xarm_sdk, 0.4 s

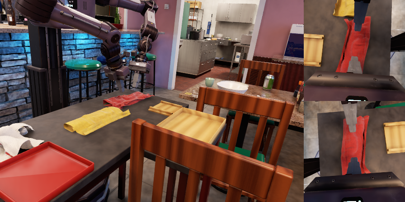R 360 61 75, 3 37 -93, 100 1 3, 0. L 362 168 74, 4 -37 -93, -100 0 -4, 0. Base. Camera 987 -743 379, -47 82 -33, 85 52 8
right.set_servo_cartesian([360.3, 60.8, 74.5, 177.9, -22.0, 91.1])
right.set_gripper_position(0)
left.set_servo_cartesian([362.3, 168.2, 74.1, -177.7, -21.7, -90.6])
left.set_gripper_position(0)
base.move(0.0, 0.0, 0.0)

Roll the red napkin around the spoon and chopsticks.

right.set_servo_cartesian([355.7, 52.3, 72.9, 178.5, -20.4, 90.8])
right.set_gripper_position(324)
left.set_servo_cartesian([358.4, 172.6, 71.7, -178.2, -20.5, -90.4])
left.set_gripper_position(309)
base.move(-0.2, -0.1, 0.0)
